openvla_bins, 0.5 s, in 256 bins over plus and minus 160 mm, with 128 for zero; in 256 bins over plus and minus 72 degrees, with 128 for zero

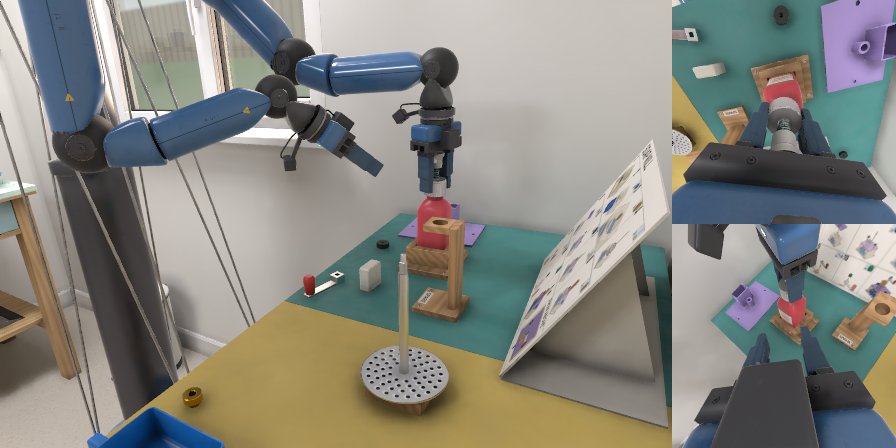R 66 -117 896, 77 48 41, 29 32 -90, 46. L 203 -82 928, 6 93 35, 82 -24 52, 42. Base. Camera 434, -6 -94 -35

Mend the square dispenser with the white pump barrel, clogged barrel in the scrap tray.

128 128 128 128 128 128 125 128 128 128 133 226 165 87 128 128 128
